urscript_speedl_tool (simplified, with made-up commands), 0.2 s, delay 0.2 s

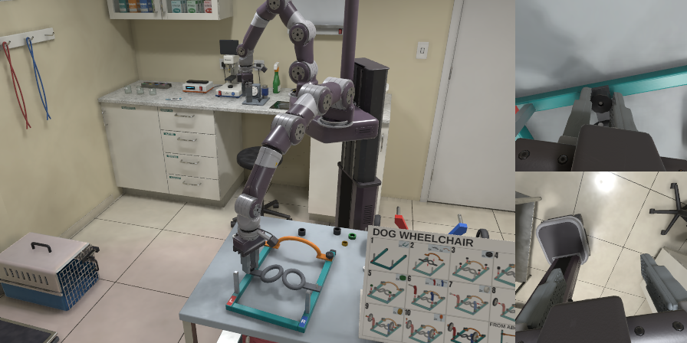R -65 563 1968, 0 100 0, -22 0 97, 94. L -44 854 1050, 0 100 0, 71 0 70, 25. Base. Camera 898, -1 44 90, 100 2 0

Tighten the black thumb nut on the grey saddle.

right: speedl(in_tool([0.000, 0.000, 0.000, 0.00, 0.00, 0.00]), a=5)
right: rq_move(0)
left: speedl(in_tool([-0.001, -0.002, 0.001, 0.02, 0.02, 2.26]), a=5)
left: rq_move(254)
set_base([0.000, 0.000, 0.00])
